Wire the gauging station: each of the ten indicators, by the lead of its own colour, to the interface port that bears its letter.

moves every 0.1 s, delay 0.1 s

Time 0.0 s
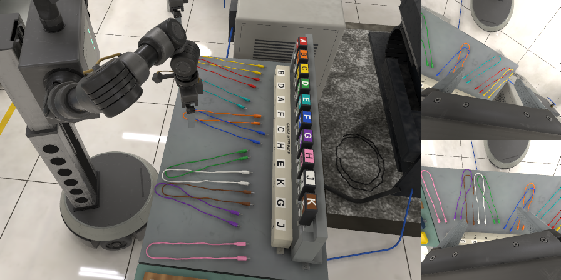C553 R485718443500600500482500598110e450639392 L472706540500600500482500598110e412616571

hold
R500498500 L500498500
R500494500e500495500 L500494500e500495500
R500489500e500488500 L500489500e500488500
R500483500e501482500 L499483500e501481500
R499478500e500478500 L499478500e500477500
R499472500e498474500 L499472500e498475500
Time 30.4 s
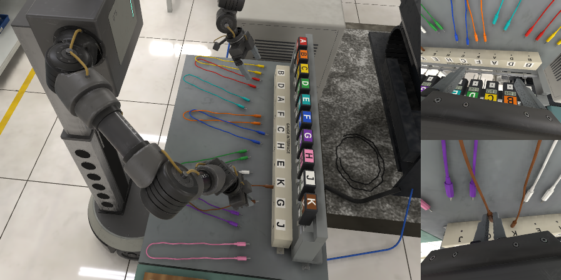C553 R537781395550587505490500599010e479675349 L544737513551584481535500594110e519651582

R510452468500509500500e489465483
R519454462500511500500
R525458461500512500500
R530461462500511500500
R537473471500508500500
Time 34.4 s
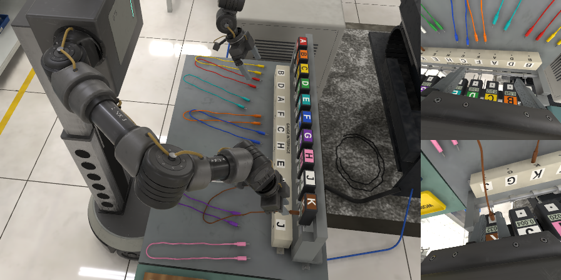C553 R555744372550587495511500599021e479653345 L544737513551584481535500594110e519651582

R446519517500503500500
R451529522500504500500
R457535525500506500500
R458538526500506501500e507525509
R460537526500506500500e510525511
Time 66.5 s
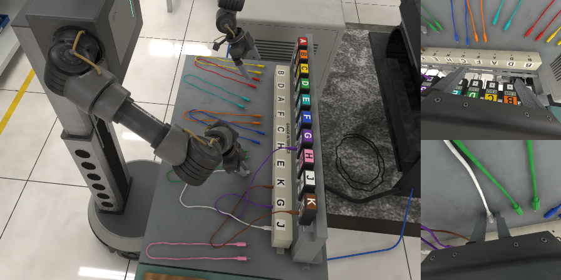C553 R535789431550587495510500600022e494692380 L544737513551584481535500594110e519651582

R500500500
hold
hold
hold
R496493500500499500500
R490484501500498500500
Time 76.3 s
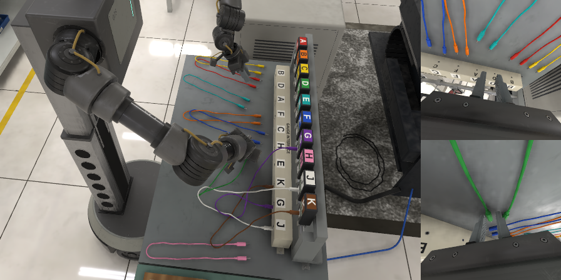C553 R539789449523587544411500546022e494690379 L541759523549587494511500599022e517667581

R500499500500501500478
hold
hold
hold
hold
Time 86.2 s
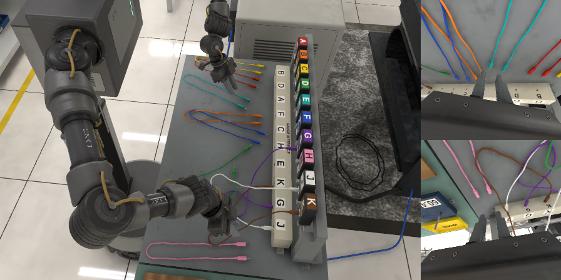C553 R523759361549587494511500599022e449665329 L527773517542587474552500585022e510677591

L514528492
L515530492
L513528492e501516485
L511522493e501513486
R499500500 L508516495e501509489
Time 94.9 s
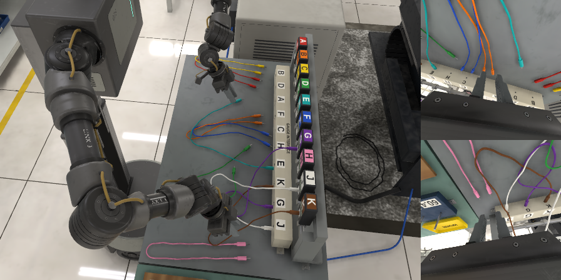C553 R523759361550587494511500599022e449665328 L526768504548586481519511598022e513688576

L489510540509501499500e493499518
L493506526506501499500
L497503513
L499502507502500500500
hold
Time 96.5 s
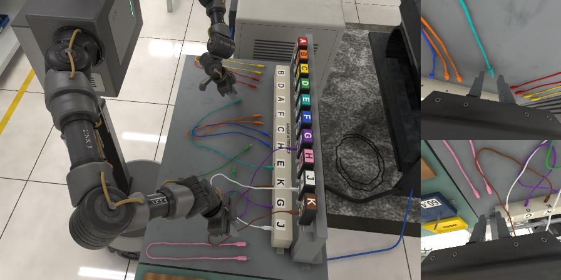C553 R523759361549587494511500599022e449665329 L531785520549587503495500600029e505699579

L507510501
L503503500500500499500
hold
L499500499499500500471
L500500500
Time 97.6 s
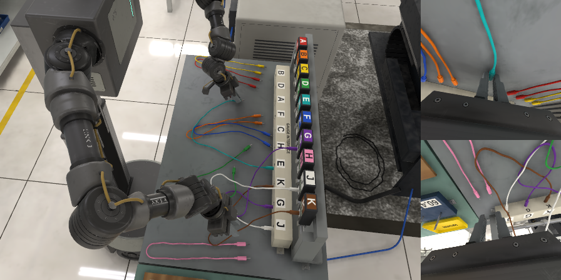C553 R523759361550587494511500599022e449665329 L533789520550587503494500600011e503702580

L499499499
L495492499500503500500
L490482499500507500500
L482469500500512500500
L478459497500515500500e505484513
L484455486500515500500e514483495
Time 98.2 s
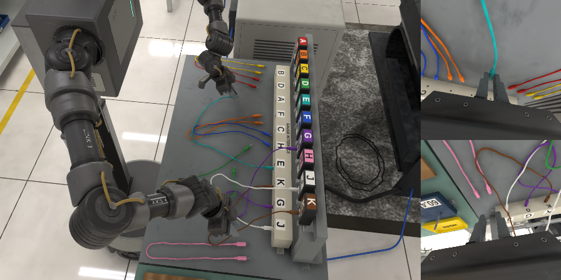C553 R523759361549587494511500599022e449665329 L528781520550587498504500600012e502700583

L495456474500513500500e524480474
L510463460500508501500e535472452
L522468452501504501500e537467442
L528472449501502500500
L528473448501502500500e522475447
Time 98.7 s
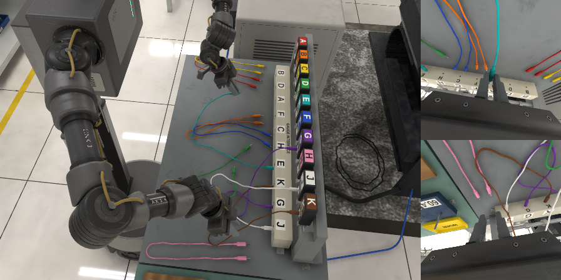C553 R523759361549587494511500599022e449665328 L530763504549587490520500598011e514689571

L526474449500502500500e517475451
L526473450500502500500e514475454
L528474450e509479456
L531476452e506482460
L538483460500498500500e504484467
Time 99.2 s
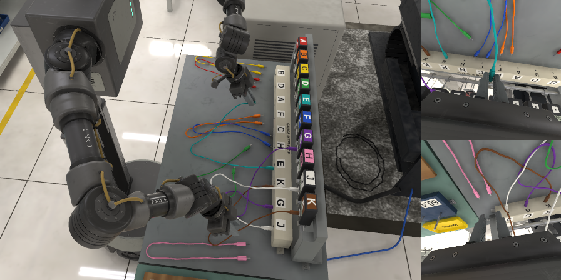C553 R522759362549587494511500599022e449665329 L542752483548587489523500597011e522677548

L546491470499496500500
L551499483499493500500
L551504491499492499500
L542504497500494499500
L529503498
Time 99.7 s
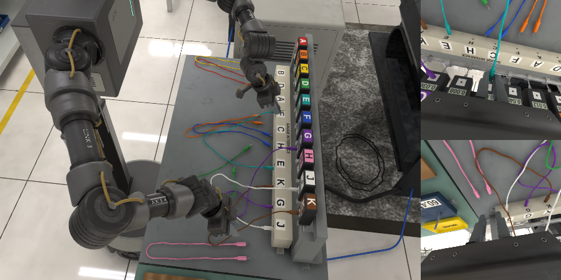C553 R523759361549587494511500599022e449665329 L565748469548587493514500599011e522673534

L515501499
L507500500
hold
hold
hold
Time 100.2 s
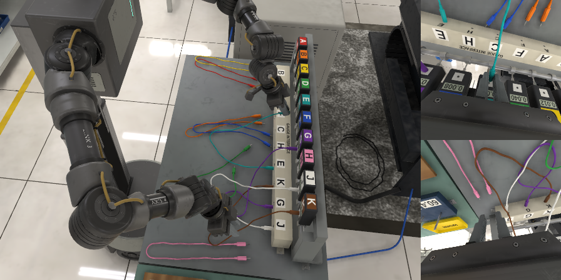C553 R523759361550587494511500599022e449665329 L571748468549587494513500599011e522672530

hold
hold
L500501500500499505500
L500501501500499511500
L501501501500499517500
L501501500500500519500
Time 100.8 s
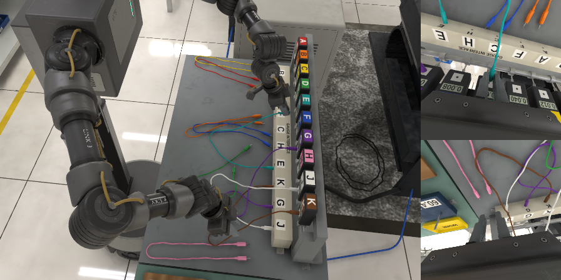C553 R523759361550587494511500599022e449665329 L571749469544590494512500599011e522672529

L500500500500500517500
L499500500500500513500
L499499500500499508500
L499499500500500504500
L500499501500500502500
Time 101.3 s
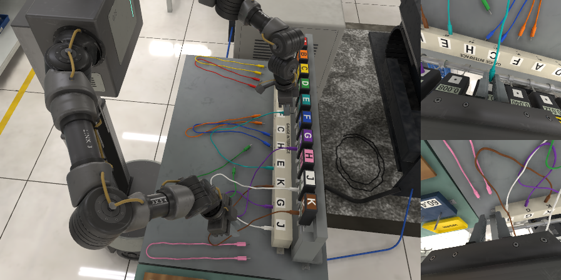C553 R523759361549587494511500599022e449665329 L571749469521598494511503599011e520668518

L500500501
hold
hold
L505500499
L511500499
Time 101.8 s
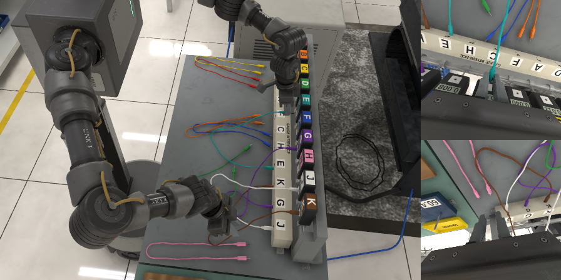C553 R523759361549587494511500599022e449665329 L571749469519598494511504599011e519667516

L515500498
L515500498
L522495492498500495500e485495467
L524493490497500494500e494493486
L518497496499501498500e503489502
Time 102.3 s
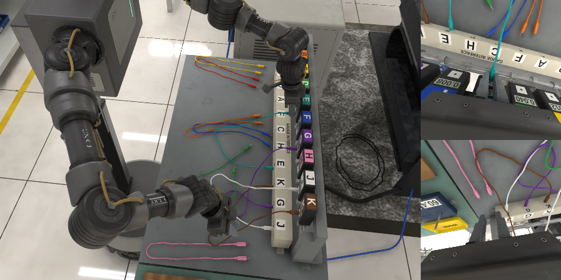C553 R522759361550587494511500599022e449665329 L576749468518598494511504599011e513666502

L513501500500501500500e504490506
Le503494504
R503504497
R503502499 L512502500
hold
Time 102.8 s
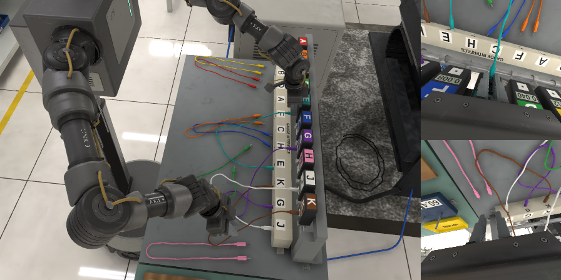C553 R522759361550587494511500599022e449665329 L577748468517598494512504599010e514663502

hold
L506504502500499497500
L501502501500500497512
L500501501
hold
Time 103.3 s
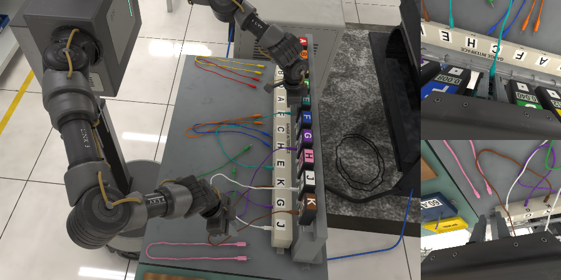C553 R522759361550587494511500599022e448665328 L577748468518598494511504599010e516661506

hold
hold
hold
hold
hold
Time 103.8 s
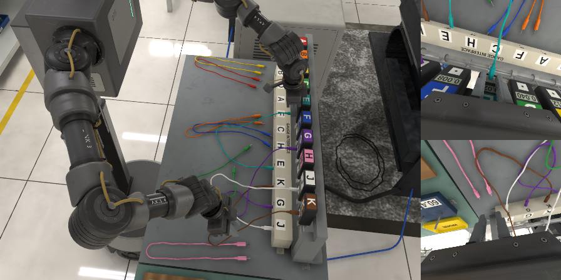C553 R523759361550587494511500599022e449665328 L577748468519598493512504599022e517660508

hold
L492504502500499497500
L483506502500499495500
L478505503499500493500e515497540
L480503502499500493500e509503533
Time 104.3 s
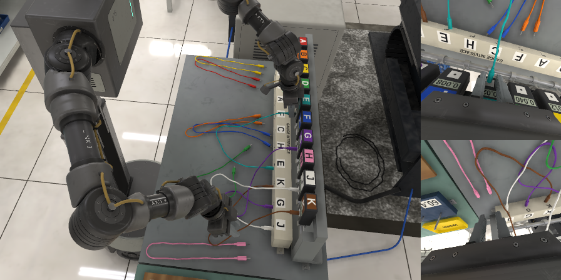C553 R523759361549587494511500599022e449665329 L575750468522597494511504599022e520659514

L486501502e505504521
L493500499499500498500e502502510
L499500499e501501502
L500501499500500500478
hold
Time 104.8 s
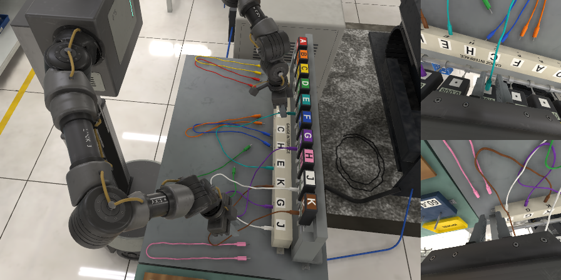C553 R523759361550587494511500599022e449665329 L569750469529595493511504599022e522660523

hold
hold
hold
hold
L505498501
L511497500
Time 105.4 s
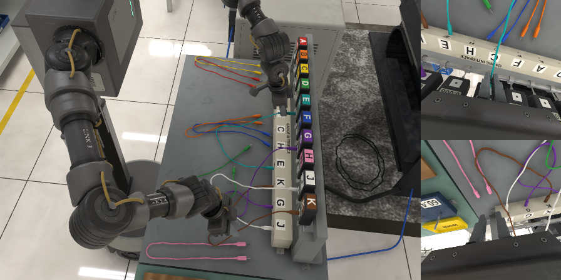C553 R523759361549587494511500599022e449665329 L569751469529595493511504599006e522660523

L517497500
L522498499
L522499499
hold
hold
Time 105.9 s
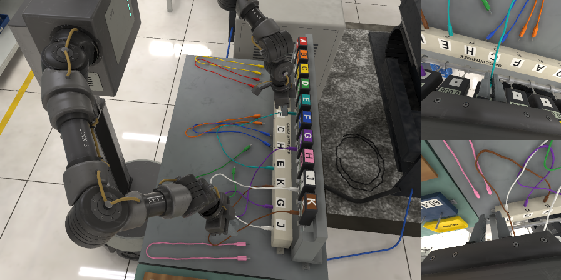C553 R521758362550586494511500599022e449665329 L570750469525597493512504599006e521661519

hold
L515499500
L510499500
L505499501
L501499501499500497517
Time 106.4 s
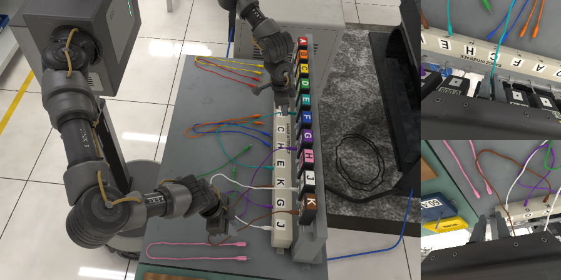C553 R522758361550587494511500599022e449665329 L570750469526596493512504599006e521660520

hold
hold
L498499500
L498499500
hold
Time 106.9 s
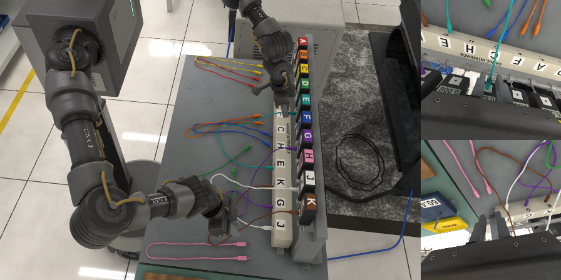C553 R523759361549587494511500599022e449665329 L570750469528596493512504599023e522660523

hold
hold
hold
L495493501500500495500
L489486502499500490500
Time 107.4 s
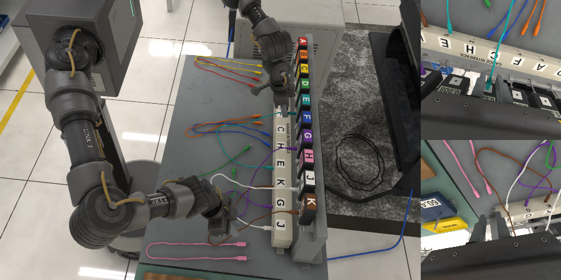C553 R523759361549587494511500599022e449665329 L570750469528596493512504599023e522660523

L474485505498504486500
L463491510497508486500e507502542
L460501523498510489500
L467509537499510493500
L476514550500508496500
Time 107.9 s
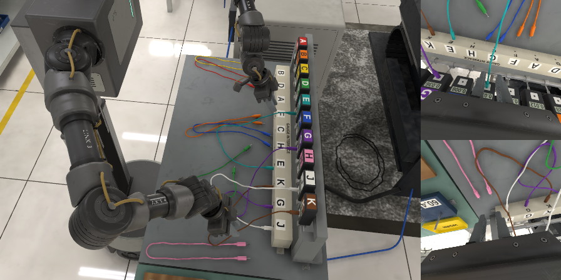C553 R523759361549587494511500599022e449665329 L560745471544589488519504598023e525659538

L482517555500506499500e497506559
L486518557501504500500
L487517557501504500500
L487517557501504500500
L487517558501505500500e481507564
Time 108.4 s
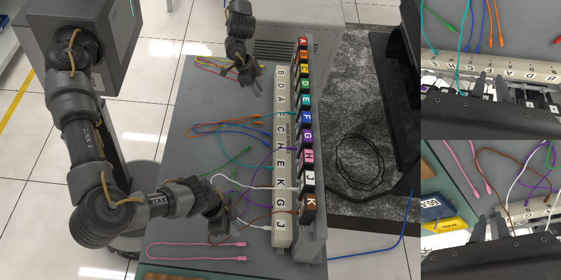C553 R523759361549587494511500599022e449665329 L549753498547587483530503595023e523663565

L487517558501505500500e476507561
L487516557501505500500e473505560
L487517557501504500500e468507559
L487517557501504500500e464507556
L488516554500504499500e463504551
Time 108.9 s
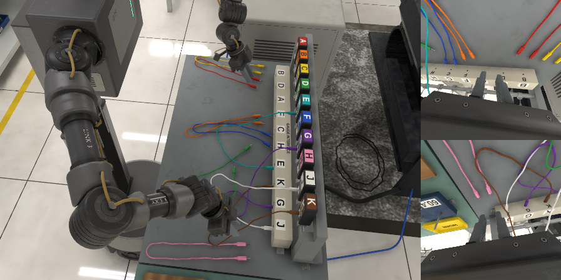C553 R523759361549587494511500599022e449665328 L543761525546587481538501593023e511666594

L488515550500504500500
L491510538500503500500
L494507526501502500500
L497504514
L499502506
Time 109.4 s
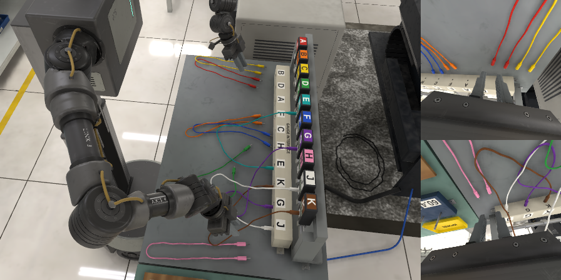C553 R523759362550587494511500599022e449665329 L538767546545587479543500591023e497668612

L500501502
hold
hold
hold
L504507498500501500500
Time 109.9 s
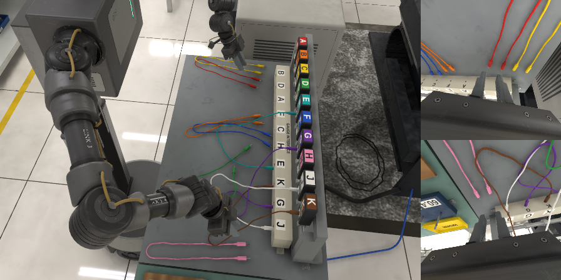C553 R523759361549587494511500599022e449665329 L538768548545587479543500590023e496668613

L509516495
L515527492500502500500
L520534491500502499500e513522478
L520537490499502499500e513523476
L519534491
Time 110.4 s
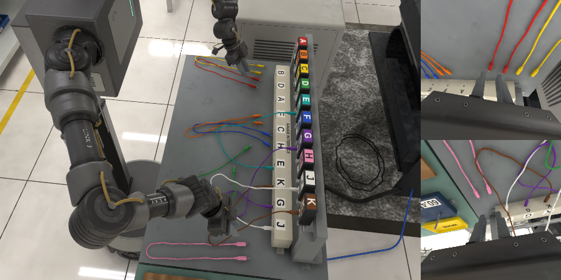C553 R523759361549587494511500599022e449665329 L543777545544587478545500589023e499674608

L515527493500501500500
L511520495
L505512497
hold
hold
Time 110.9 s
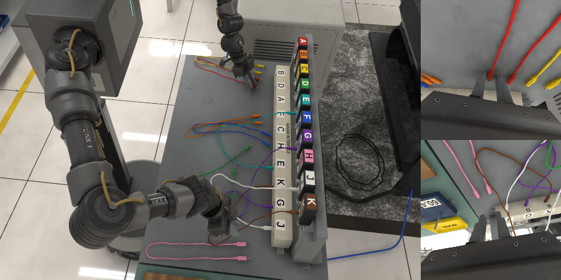C553 R523759361549587494511500599022e449665329 L549789542544587477546500589023e503682599

L500499500500500500478
hold
hold
hold
hold
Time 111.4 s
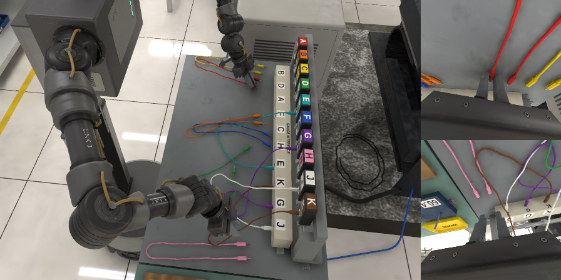C553 R523759361549587494511500599022e449665329 L549789542544587477546500589011e503682599

hold
L495492502
L490482505
L484469509e492477522
L480459511e489470527
L476454512e485469529
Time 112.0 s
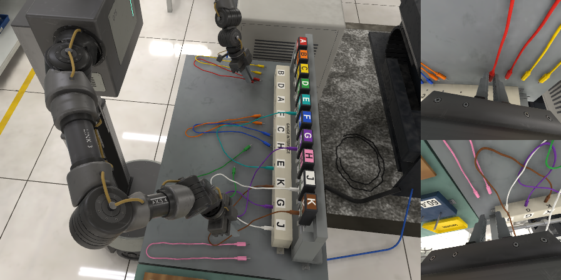C553 R523759361549587494511500599022e449665329 L545781544544587477546500589011e501678604

L476453508500499500500e484471527
L482457492500497500500e497477510
L490464472500494500500e516484487
L499476453500491500500e536492462
L505484443500490500500e547494442
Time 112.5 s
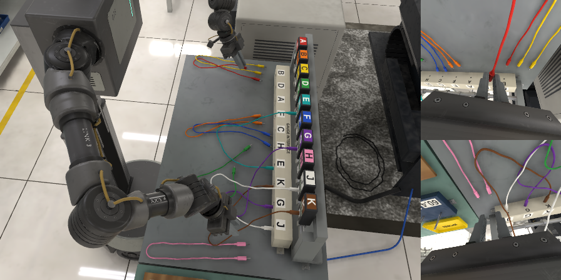C553 R522759362550587494511500599022e449665329 L537763543546586478543500590011e498666611

L508488438500489501500
L510491442500489500500
L515505451500488500500
R499499501 L520522462500489500500
L526538477500490500500e504536464
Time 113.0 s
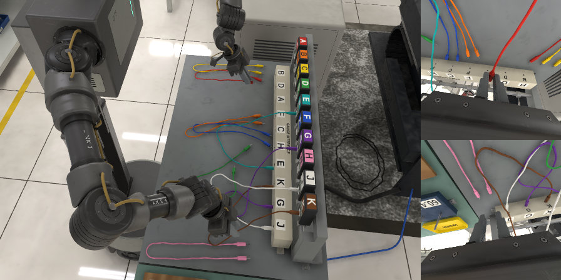C553 R523759361549587494511500599022e449665328 L542759515549586488524500597011e518665581

L529547489500491500500
L530549497500493500500
L528543498499495500500
L524529499
L519516499
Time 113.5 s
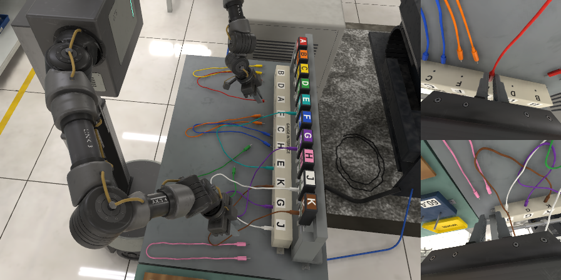C553 R523759362549587494511500599022e449665328 L555779509549587494512500599011e518681567

L513506500500500499500e501500494
L506503500e501499495
hold
L501501501
hold
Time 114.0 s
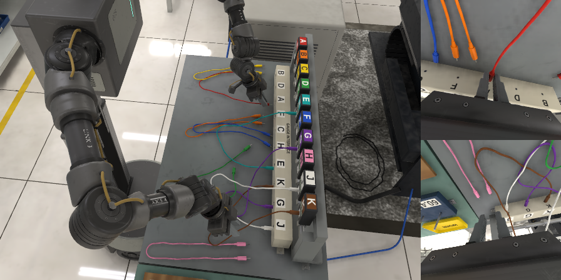C553 R523759361550587494511500599022e449665329 L560782509550586494512500599011e518683564

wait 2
L505500500500499500500
L511500499500499501500
L515499498
L517499498
L517499499
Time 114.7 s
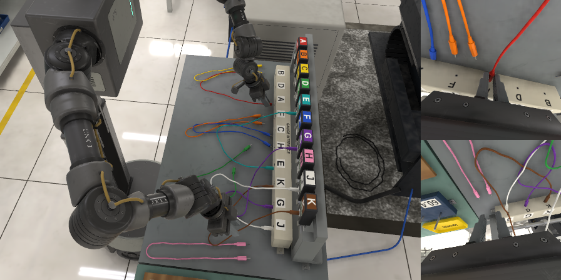C553 R523759361550587494511500599022e449665329 L563783509549587494511500599011e518683563

L518499499
L516499499500499498500
L513499499
hold
hold
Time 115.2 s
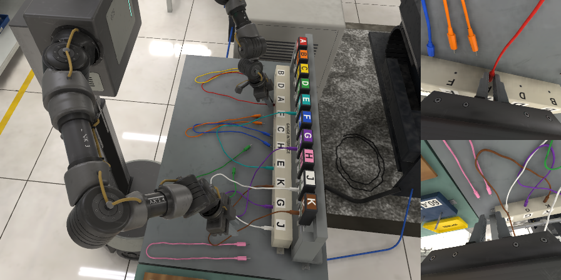C553 R522759362550587494511500599022e449665329 L566782508547588495511500599011e518683561

L506499501
L501499501500499497511e500498504
L500499501e500498503
L499500501500500498500e500499502
Le500500502
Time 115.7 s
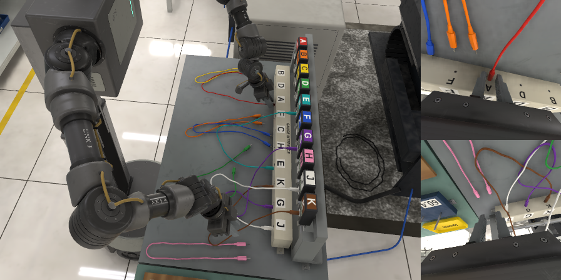C553 R523759361549587494511500599022e449665328 L566782508548587495511500599022e519683561

hold
hold
hold
hold
hold
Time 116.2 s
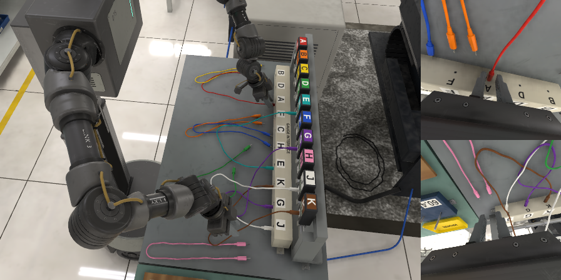C553 R522759361550587494511500599022e448665328 L565782509549587495511500599022e519683562

L495492500
L490484502
L485475510500502500500
L481473520500504500500
L481479535500508500500e493479546
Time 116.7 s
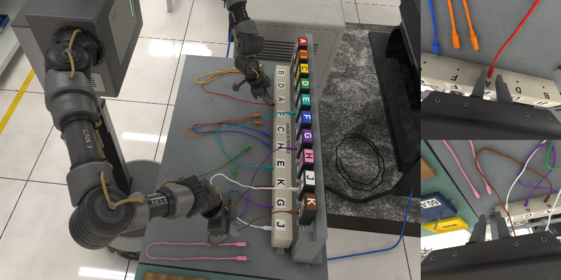C553 R523759361550587494511500599022e449665328 L562777510549587494512500599022e519680565

L483489546500511500500e487480554
L486498553500512500500e481484558
L488500555500513500500e476487557
L488501555500513500500e472489555
L489499554500513500500
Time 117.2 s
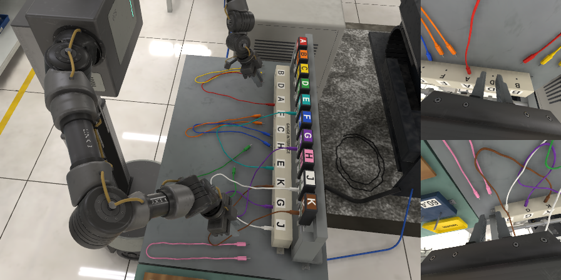C553 R523759362549587494511500599022e449665329 L555772531548587487528499596022e512671590

L488500551500512500500e464498549
L489500547499511500500
L491501535499508500500
L495500523500506500500
L498500511
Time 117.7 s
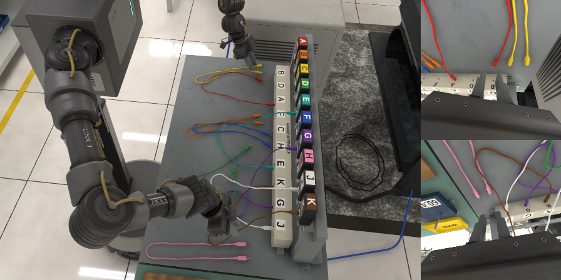C553 R523759362550587494511500599022e449665329 L549772554545587477545500589022e497669612

L500500506
hold
L499500501500500500500
L499500501
hold
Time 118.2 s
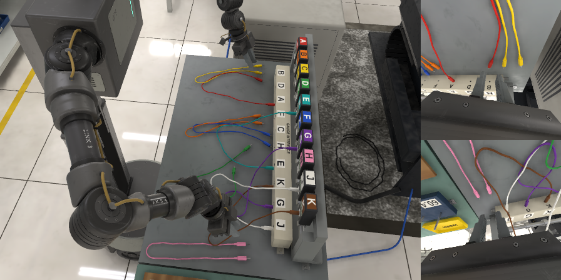C553 R523759361549587494511500599022e449665329 L549772557544587477548500588022e495668614

hold
hold
L503506498500501500500
L506513496500503500500
L511522494500505500500
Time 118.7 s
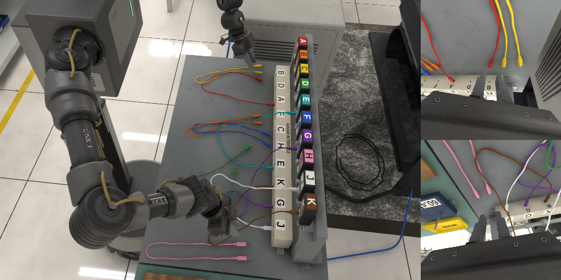C553 R523759361549587494511500599022e449665329 L549772557544587476548500588022e495669614

L515528492500506500500
L515530491500505500500
L514527491e512518479
L510521493e510514482
L507516495
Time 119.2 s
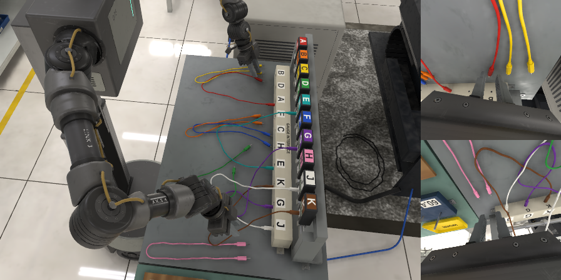C553 R523759361549587494511500599022e449665329 L555785553541587473554500584022e500677605

L504509497
L502504499
hold
L500500501500500500478
hold
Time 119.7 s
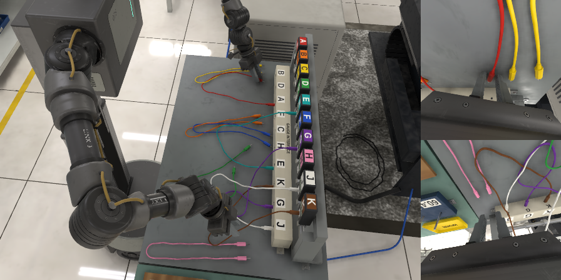C553 R523759361550587494511500599022e449665329 L557789552542587473554500584022e502680601

hold
hold
hold
hold
L495491502
L491481505
